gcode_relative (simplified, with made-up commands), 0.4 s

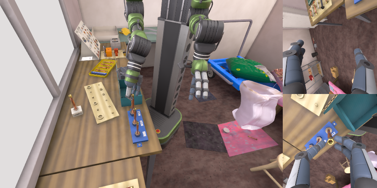R 465 129 166, -5 -6 -100, -96 -28 7, 22, tips 0 -20 146, 12 20 147, -12 19 147. L 380 389 258, 62 35 -71, -61 -35 -71, 126, tips 0 75 145, 12 -74 147, -12 -74 147. Base. Camera 817 478 601, -58 -49 -65, -65 76 1

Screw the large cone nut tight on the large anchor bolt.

T1 G91 G1 X0.0 Y0.0 Z0.0 A0.0 B0.0 C0.0 S14.5
T1 M100 (thumb) 0.0 4.9 0.0
T1 M100 (index) 0.0 -6.6 -1.0
